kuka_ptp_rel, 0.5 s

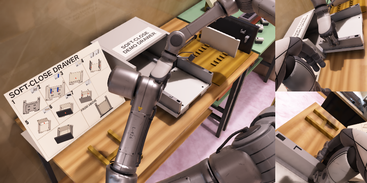R joints 82 47 -104 90 -47 31 115, 570 -35 108, 1 1 -100, -2 100 1, 15, tips 16 35 134, 25 66 135, 7 66 136, -11 47 60. L joints 32 46 -10 139 73 -97 12, 503 194 263, 0 0 -100, -56 83 0, 46, tips 13 -20 134, 25 -82 136, 6 -82 135, -11 -82 131. Torso joints 778. Base. Camera 66 667 976, 47 -52 -71, -74 -67 0

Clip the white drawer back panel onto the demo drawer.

R: PTP_REL {A1 1.51, A2 0.97, A3 0.27, A4 1.05, A5 0.33, A6 1.18, A7 0.50}
R: GRIP(23.2)
R: SET_thumb({thumb_x -1.3, thumb_y -5.2, thumb_z 0.1})
R: SET_index({index_x 0.0, index_y 3.8, index_z 0.1})
R: SET_middle({middle_x 0.0, middle_y 4.6, middle_z 0.1})
R: SET_ring({ring_x 0.0, ring_y -1.6, ring_z 8.2})
L: PTP_REL {A1 -0.05, A2 0.02, A3 0.04, A4 0.08, A5 0.01, A6 0.00, A7 0.02}
